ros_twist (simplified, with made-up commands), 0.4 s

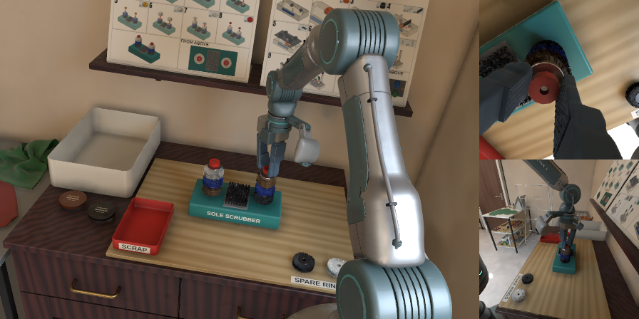R 614 120 175, -4 -3 -100, -78 -62 5, 27. Camera -409 270 855, 84 -5 -54, 1 -99 11

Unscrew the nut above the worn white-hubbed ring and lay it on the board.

twist: {linear: {x: 0.024, y: -0.009, z: 0.000}, angular: {x: -0.02, y: 0.01, z: 1.98}}
gripper: {position: 0.037}
